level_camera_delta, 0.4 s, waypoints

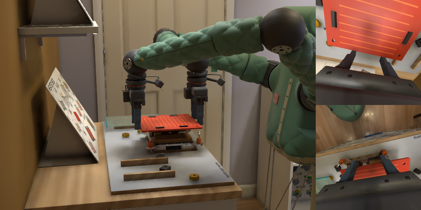R 135 392 1427, 1 100 0, 17 0 -99, 69. L -79 389 1374, -2 100 0, 17 0 -99, 70. Base. Camera 501, 0 23 97, 100 1 0

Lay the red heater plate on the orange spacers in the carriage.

R506510536500501502501 L516511538501501498499 B500500500
